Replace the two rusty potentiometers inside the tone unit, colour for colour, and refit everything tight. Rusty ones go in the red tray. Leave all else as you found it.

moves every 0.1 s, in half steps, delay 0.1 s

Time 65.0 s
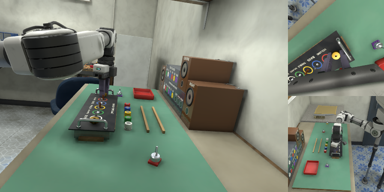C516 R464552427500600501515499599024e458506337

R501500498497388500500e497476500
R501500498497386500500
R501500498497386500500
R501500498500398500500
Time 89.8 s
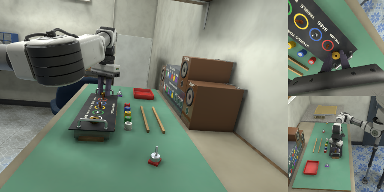C516 R464552427500600500407500537024e459509337

hold
hold
hold
R501500498498500499510
R501500498498500499505
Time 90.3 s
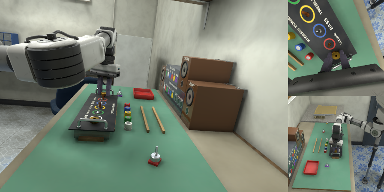C516 R464552427500600500403500524024e459510337

hold
R501500498500502500500
hold
hold
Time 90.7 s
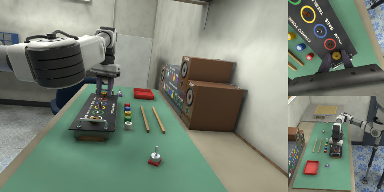C516 R464552427500600500403500524031e459510337

hold
hold
R500500500500514500500
R500500500500540500500
R500500500500570500500
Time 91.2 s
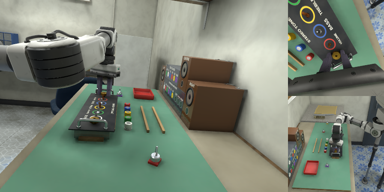C516 R464552427500600500404500528029e459510337

R500500500500594500500
R500500500500606500500
R500500500500610500500
R500500500500610500500
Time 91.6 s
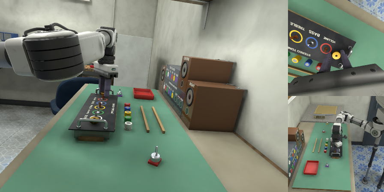C516 R464552427500600500439500579029e458506337

R500500500500610497500
R500500500500610497500
R500500500500610500500
R500500500502612501500
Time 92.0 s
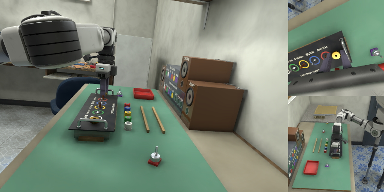C516 R464552427501600499515500599029e457500337

R500500500501612498500
R500500500501610498500
R499500502500610500500
R500500500500610500500
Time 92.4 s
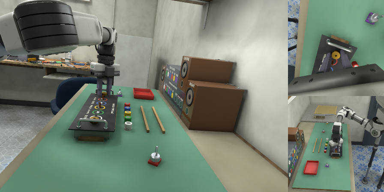C516 R464552427500600500582500557029e455494336

R500500500500610500500
R500498500500610500500e493482500
R500498500498612499500e500500500
R500500500498612499500
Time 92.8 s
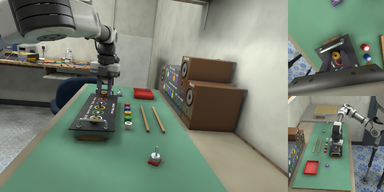C516 R464552427500600500598500480029e454488337

R500500500501610498500e501504498
R500500500501610498500e501508498
R500502500500610500500
R500500500498612499500e502502501
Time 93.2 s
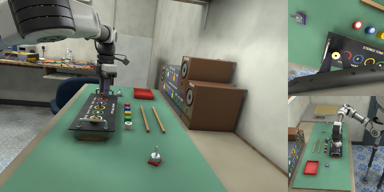C516 R464551427500600500552500415029e454489336

R500498500498612499500
R500500500500610500500e500500500
R500500500501610498500e501506498
R500500500501610498500
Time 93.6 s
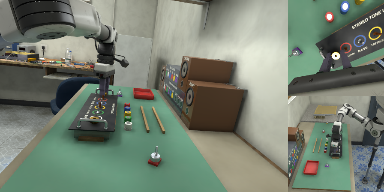C516 R464551427500600500474500403029e453487337

R500500500500610500500e492476504
R500500500500602500500
R500500500500584500500e499494502
R500500500500556500500e507516498
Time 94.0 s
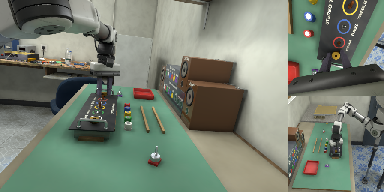C516 R464552427500600500413500450029e452484337

R500502500500526500500
hold
hold
R500500500500500500471
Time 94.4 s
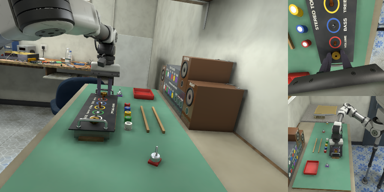C516 R464552427500600500403500474029e453486337

hold
hold
hold
hold
hold
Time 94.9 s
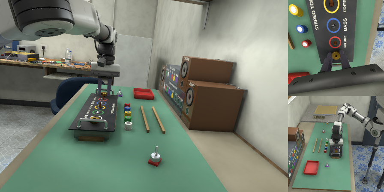C516 R464552427500600500403500474024e453486337

R500498500500494500500
R500498500500472500500
R500498500500446500500
R500498500500418500500e510532497
R500498500500398500500
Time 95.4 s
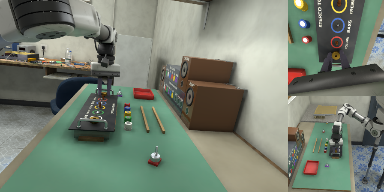C516 R464552427500600500410500456024e453488336

R500498500499390502500
R500498500499388502500
R500498500499388502500
R500498500499390502500
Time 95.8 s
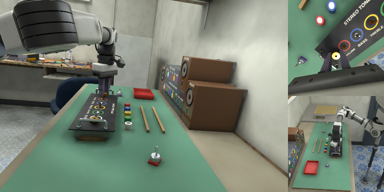C516 R464552427500600500467500405024e456495336

R500498500499390502500
R500498500499388502500e509534502
R501498498499388502500
R501498498499388502500
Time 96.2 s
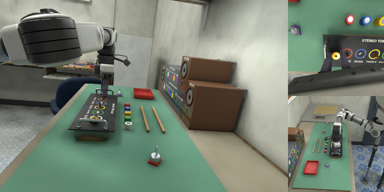C516 R464552427500600500546500411024e457501337

R501498498500388500500
R501498498500388500500
R501498498499390502500e498488499
R501498498499390502500
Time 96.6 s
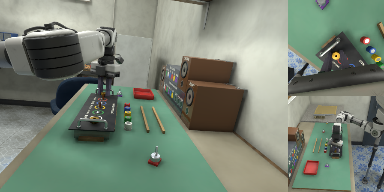C516 R464552427500600500597500474024e458506337

R501498498500388500500
R501498498499390502500e503514502
R501498498499406502500e497482498
R501500498500428500500
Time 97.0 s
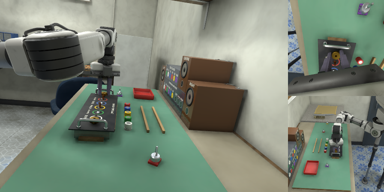C516 R464551427500600500585500552024e459507337

R501498498500460500500
R501494498500486500500
R501490498
R501490498
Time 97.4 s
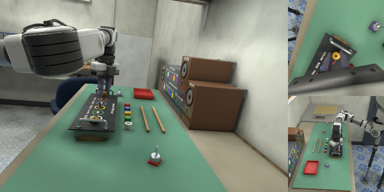C516 R464551427500600500563500578024e458505337

R501494498
hold
hold
R499490502
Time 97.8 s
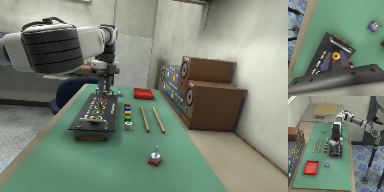C516 R465550427500600500563500577024e458504337

R499480502
R500476500
R502480501500502500500
R512488501500518500500
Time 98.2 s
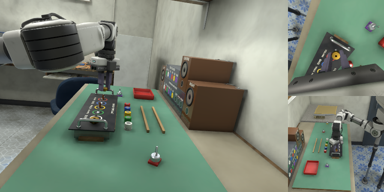C516 R465546427500600500563500577024e458502337

R524494505500536500500
R537502508500560500500
R546508509500578500500
R550512510501584498500
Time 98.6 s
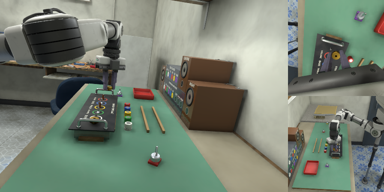C516 R470545428500600500585500552024e458500339

R550514510500586497500
R550518510498586499500
R547520511500586500500
R546526509501586498500
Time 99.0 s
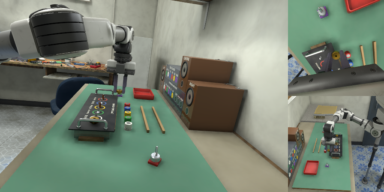C516 R481549431500600499600500492024e459497342

R540530507501584498500
R528532506501570498500
R518530503498550499500
R507528500500526500500
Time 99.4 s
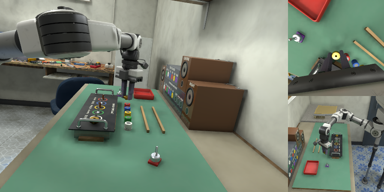C516 R488555432500600500580500440024e460497345

R502526501
R500518500
R500510500
hold
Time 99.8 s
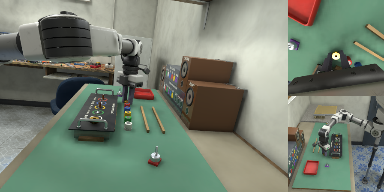C516 R489560432500600500576500435024e460499345

hold
hold
R500500500500500500511
hold
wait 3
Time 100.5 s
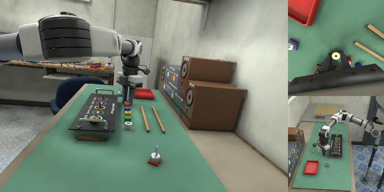C516 R489560432500600500576500435032e460499345

hold
R500490500
R500474500
R497462488498510499500
R490460467498524499500
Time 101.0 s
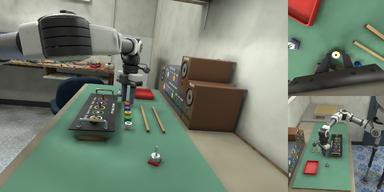C516 R489558432500600500576500435035e460498345

R485464444500544500500
R481472426500562500500
R478480416500574500500
R477484415500578500500
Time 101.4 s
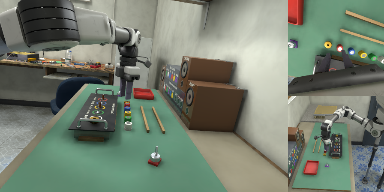C516 R486550421500600500553500415035e455492336

R477486415500578500500
R478490413500578500500e442482431
R478492413499578502500e447510430
R478492413499578502500e445514433
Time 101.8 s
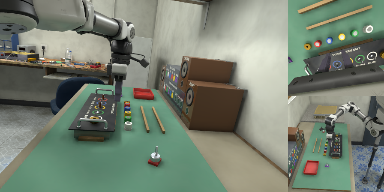C516 R482547403501600500498500400035e443486320

R478494413500578500500
R478494413500578500500
R478496413499578502500e427488450
R478498413499578502500e433514449
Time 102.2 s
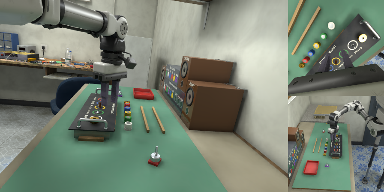C516 R477546384500600500444501417035e429486307

R479500419500568500500e433520452
R481502426500554500500e436508462
R485512446497534500500e454502475
R494528475497514500500
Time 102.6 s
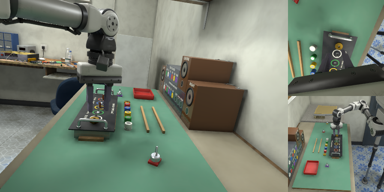C516 R473546367500600501411500454035e414489297

R499536494
R500528500500500500500
R500516500
hold
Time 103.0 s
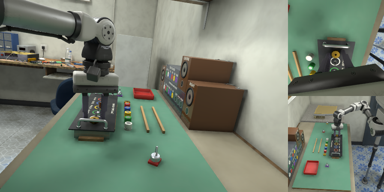C516 R472551364500600500408500460035e412491295

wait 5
R500500500500500500465
hold
hold
hold
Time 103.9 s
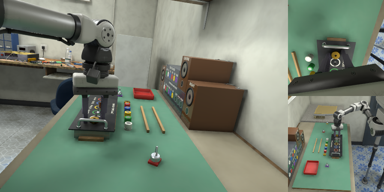C516 R472552364500600500408500460035e412491295

hold
hold
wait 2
R500500500500486500500
R500500500500458500500
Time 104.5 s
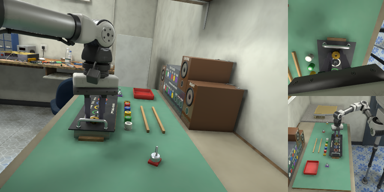C516 R472552364500600500408500460024e412491295

R500500500502428501500
R500500500500406503500
R501500498499394502500
R503500500500388500500
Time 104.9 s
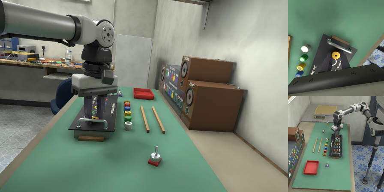C516 R472552364500600500436500423024e413495294

R503500500500388500500
R503500500500388500500
R503500500500386500500e510532500
R502500501500386500500
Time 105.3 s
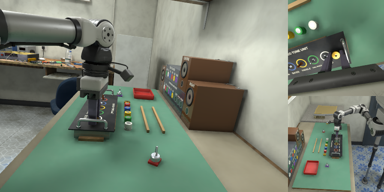C516 R472552363500600500512500401024e414501293

R502500501500388500500
R502500501500388503500e504502501
R502500501500388503500e502492501
R502500501502388501500
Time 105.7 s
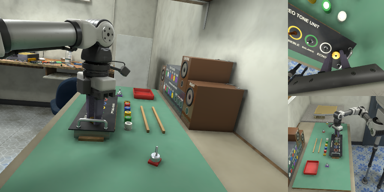C516 R472552363500600500582500442024e415506293

R502500501502386501500
R502500501502386501500e499490502
R502500501502388501500
R502500501500388503500
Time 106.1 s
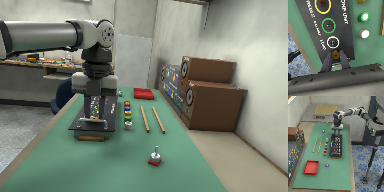C516 R472552363500600500598500521024e415506293

R500500503499388502500e503502500
R500500503500388500500e497484500
R499500502500386500500
R500500500500386503500
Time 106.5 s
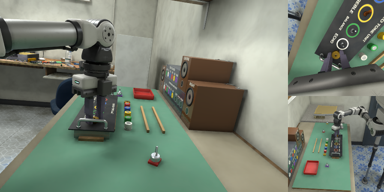C516 R472552363500600500551500586024e415506293

R500500500500388503500e498494499
R500500500500388500500e496478502
R500500500500398500500
R500500500500414500500
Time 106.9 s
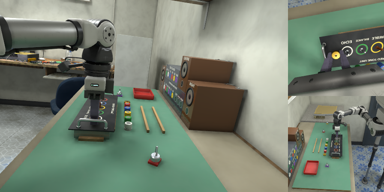C516 R472552364500600500471500596024e415505293

R500500500500442500500
R500500500500474500500
hold
hold
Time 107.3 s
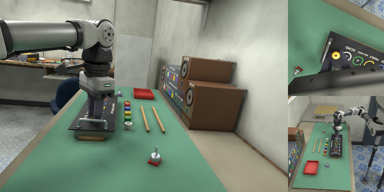C516 R472552364500600500433500575024e416507293

R500500500500500500510
R500500500500500500505
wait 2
R500500500500504500500
R500500500500528500500
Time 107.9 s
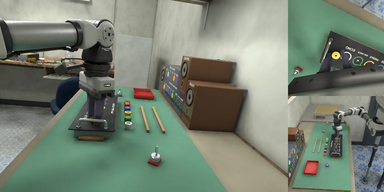C516 R472552364500600500433500574029e416507293

R500500500500558500500
R500500500500586500500
R500500500500604500500
R500500500500612500500
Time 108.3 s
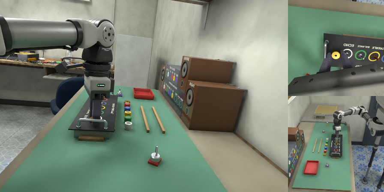C516 R472552364500600500466500594029e415505293

R500500500500612500500
R500500500498614499500
R500500500498614499500
R500500500501614498500
